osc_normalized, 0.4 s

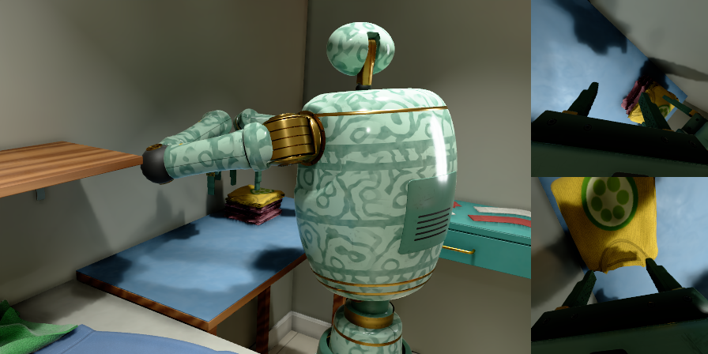R 573 -9 128, 1 0 -100, -93 -36 -1, 86. L 524 143 163, 30 -18 -94, 64 -69 34, 70. Base. Camera -727 926 566, 76 -60 -25, -61 -79 4

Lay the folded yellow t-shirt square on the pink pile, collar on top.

[0.002, -0.008, 0.049, 0.000, 0.000, 0.000, -0.56, 0.000, 0.000, 0.000, 0.000, 0.000, 0.000, -0.27, 0.000, 0.000, 0.000]
